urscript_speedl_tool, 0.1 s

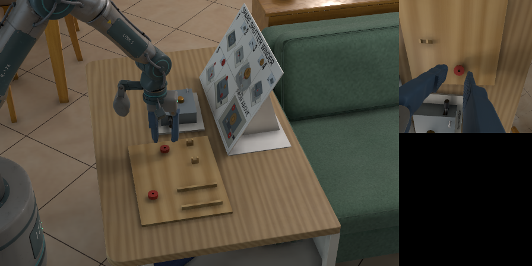R -137 1176 1498, 0 100 -1, -100 0 7, 38. Base. Camera 1239, -1 61 79, 100 2 0

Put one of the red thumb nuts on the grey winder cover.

speedl(in_tool([0.002, 0.003, -0.002, 0.00, 0.00, 0.00]), a=5)
rq_move(147)
set_base([0.000, 0.000, 0.00])
